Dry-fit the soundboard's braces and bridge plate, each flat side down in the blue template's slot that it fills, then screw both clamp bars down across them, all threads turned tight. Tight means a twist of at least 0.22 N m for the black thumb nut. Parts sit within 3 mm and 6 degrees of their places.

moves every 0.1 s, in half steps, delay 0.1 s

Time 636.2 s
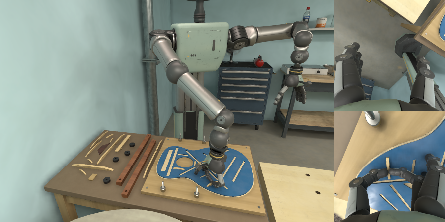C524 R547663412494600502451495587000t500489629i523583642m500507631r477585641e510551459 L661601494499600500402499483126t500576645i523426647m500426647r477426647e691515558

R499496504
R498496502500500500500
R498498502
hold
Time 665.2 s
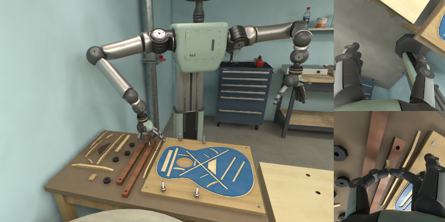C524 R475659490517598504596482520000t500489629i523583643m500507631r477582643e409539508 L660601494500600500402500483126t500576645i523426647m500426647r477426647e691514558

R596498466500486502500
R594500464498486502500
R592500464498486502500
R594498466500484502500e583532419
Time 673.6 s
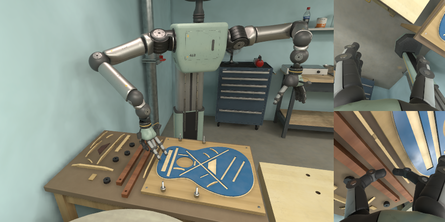C524 R472656463508599493568489428012t500484629i523602629m500514631r477601631e414543499 L660601494499600500402499483126t500576645i523426647m500426647r477426647e691515558

R393498501498556500500
R392500504498558500500
R396500503498556500500
R394500503500556500500
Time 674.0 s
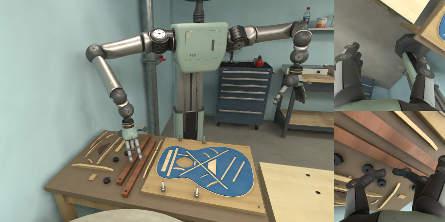C524 R449656463504599489532488406012t500484629i523602629m500514631r477601631e407536511 L660601494499600500402499483126t500576645i523426647m500426647r477426647e691515558

R391500502500558500500
R393498501498558500500
R393498501498556500500
R392502504500556500500
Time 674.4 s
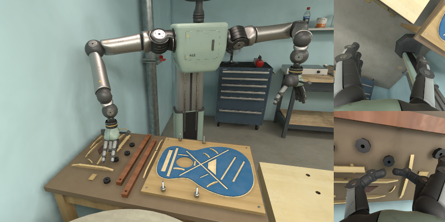C524 R426656463499599488490488401012t500484629i523602629m500514631r477601631e404530518 L660601494500600500402500483126t500576645i523426647m500426647r477426647e691515558

R398508503500556500500
R407516502498552500500
R418520502498546502500
R432522503500538502500
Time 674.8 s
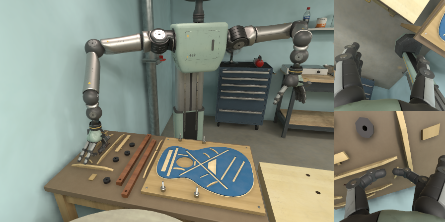C524 R404659463495599490452488413012t500484629i523602629m500514631r477601631e404529519 L660601494500600500402500483126t500576645i523426647m500426647r477426647e691515558

R446520503500528500500
R462514503498518500500
R476508501498512502500
R490502501
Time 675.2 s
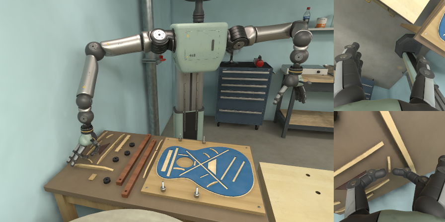C524 R393663463493599491436488424012t500484629i523602629m500514631r477601631e405532517 L660601494500600500402500483126t500576645i523426647m500426647r477426647e691515558

hold
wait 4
R502496504
R504496503
hold
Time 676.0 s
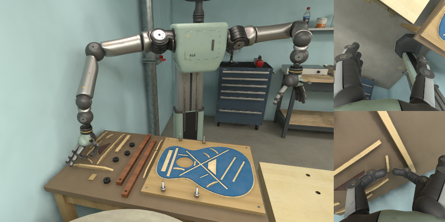C524 R392664463492599491435488425012t500484629i523602629m500514631r477601631e405533517 L660601494500600500402500483126t500576645i523426647m500426647r477426647e691515558

hold
hold
R502506502
R502514502
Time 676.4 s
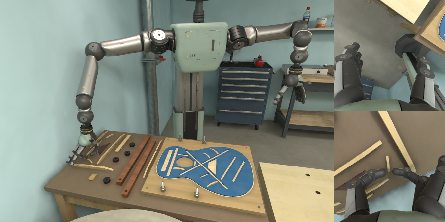C524 R393664463492599491435488425012t500484629i523602629m500514631r477601631e405533517 L660601494500600500402500483126t500576645i523426647m500426647r477426647e691515558

R502518502
R500518502
R500516500
R500512502
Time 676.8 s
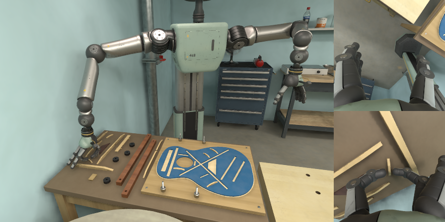C524 R393668463492599491435488425012t500484629i523602629m500514631r477601631e406535515 L660601494500600500402500483126t500576645i523426647m500426647r477426647e691515558

hold
hold
hold
Rt500503500m500496500r500502498
Rt500505500m500495500
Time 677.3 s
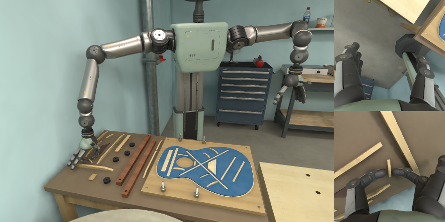C524 R393669463492599491435488425012t500484629i523602629m500514631r477601631e406536515 L660601494500600500402500483126t500576645i523426647m500426647r477426647e691515558

Rm500495500
Rt500504500m500495500
Rt500504500m500495500
Rm500495500
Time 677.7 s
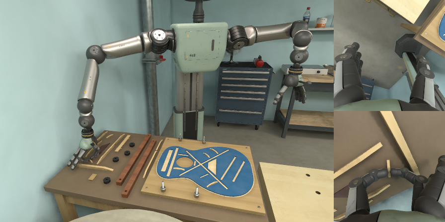C524 R393669463492599491435488425002t500489629i523602629m500509631r477600631e406536515 L660601494500600500402500483126t500576645i523426647m500426647r477426647e691515558

Rt500500499m500498499r500502498
Rt500501498i500497503m500495496r500500499
Ri500495505r500497503
Rt500503499i500494505m500494497r500495504
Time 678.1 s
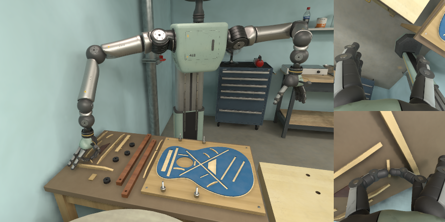C524 R393669463492599491435488425000t500489629i523601631m500507630r477598633e406536515 L660601494500600500402500483126t500576645i523426647m500426647r477426647e691515558

Ri500494505m500495498r500495504
Rt500504499i500494505r500496503
Ri500493505r500496503
R504492501t500503498
